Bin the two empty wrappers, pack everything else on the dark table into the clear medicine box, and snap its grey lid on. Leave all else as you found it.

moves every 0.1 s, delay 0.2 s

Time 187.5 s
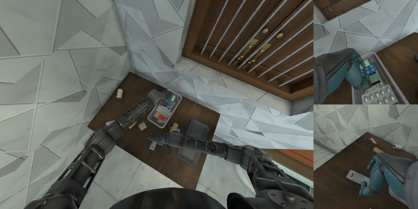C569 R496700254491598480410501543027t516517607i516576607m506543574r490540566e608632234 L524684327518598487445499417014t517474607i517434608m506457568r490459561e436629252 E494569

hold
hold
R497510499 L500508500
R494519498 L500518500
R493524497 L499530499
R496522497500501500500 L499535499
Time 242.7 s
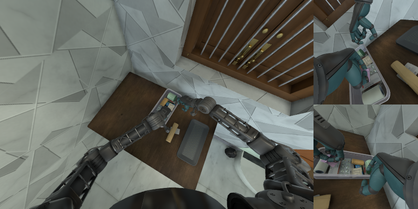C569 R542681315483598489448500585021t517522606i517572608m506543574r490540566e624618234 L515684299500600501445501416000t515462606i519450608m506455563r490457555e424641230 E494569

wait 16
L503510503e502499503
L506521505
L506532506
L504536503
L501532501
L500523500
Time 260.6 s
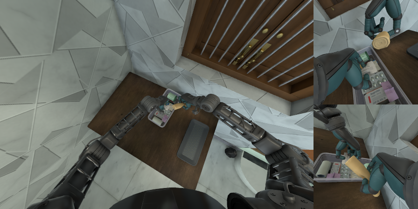C569 R542672315483598490448499585012t517526607i518563608m507543573r490540564e627614235 L515684317518598487445499416013t517474606i518435607m507456571r490459563e428637240 E494569

hold
hold
hold
hold
L500508500
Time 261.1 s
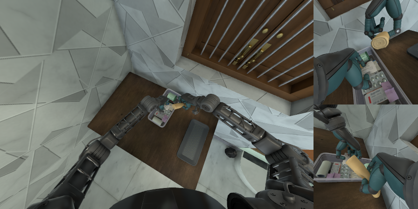C569 R542672315483598490448499585012t517526607i518563608m507543573r490540564e627614235 L515684317518598487445499416015t517474606i518432607m507456572r490459564e428637240 E494569

L500517500
L500529499
L500536499
L499535499
L500528500
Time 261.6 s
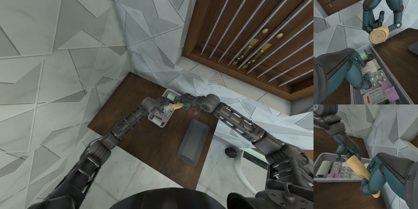C569 R542672315483598490448499585012t517526607i518563608m507543573r490540564e627614235 L515692317518598487445499416015t517474606i518432607m507456572r490459564e430638239 E494569

L500520501
L500516500
L500510500t500502501i500498501m500500501
L500505500t499506501i499494501m500500502r500500501
Lt499508500i499492500m500500502r500500502
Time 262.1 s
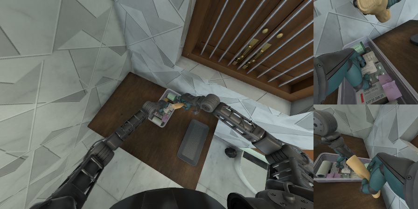C569 R542672315483598490448499585012t517526607i518563608m507543573r490540564e627614235 L515704317518598487445499416015t517474606i518432607m507456572r490459564e433638238 E494569

Lt499506500i499493500
hold
hold
hold
hold
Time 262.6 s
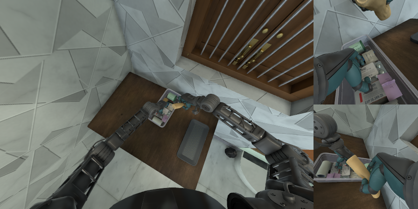C569 R542672315483598490448499585012t517526607i518563608m507543573r490540564e627614235 L515704317518598487445499416028t516483607i516423608m507456574r490459566e433638238 E494569

L500490500
L500478500
L500463501e488495505
L498455502
R500499500 L492452507
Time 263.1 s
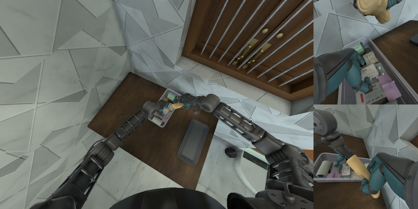C569 R542672315483598490448499585012t517526607i518563608m507543573r490540564e627614235 L515697317518598487446499416028t516483607i516423608m507456574r490459566e430638238 E494569

R499499500 L482459513
R493502501500496500500 L467474524500498501500
R483507503500492500500 L454489534500497501500
R470514504500486500500 L446498540500497501500
R459519506500481500500 L444500541501497500500
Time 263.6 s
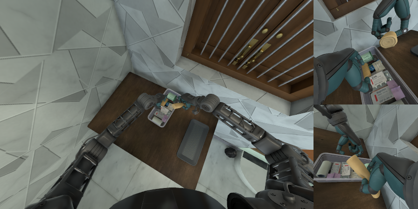C569 R540673315483598489445499583012t517526607i518563608m507543573r490540564e625616237 L506681324517598488447499415028t516483607i516423608m507456574r490459566e422633243 E494569

R453522507500478500500 L446501540501497500500
R454522507500479500500 L450501537501497500500
R464517504500483500500 L461500529501497500500
R476512503500488500500 L473500519
R488506501500494500500 L488501509
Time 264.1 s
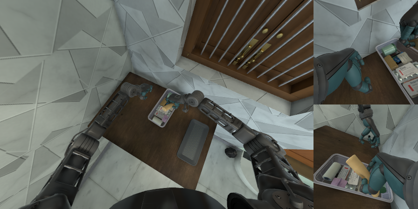C569 R519683318488598484420500559012t517526607i518563608m507543573r490540564e608625249 L478680345518598490451500413028t516483607i516423608m507456574r490459566e416627249 E494569

hold
hold
hold
L500500500
hold
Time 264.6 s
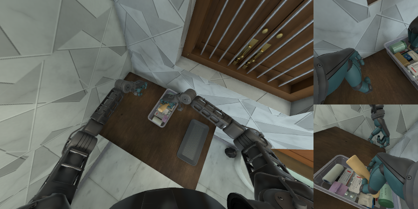C569 R515685318489598484416500555012t517526607i518563608m507543573r490540564e605626251 L475680347518598490452500412028t516483607i516423608m507456574r490459566e416626250 E494569

hold
hold
hold
hold
R498507499
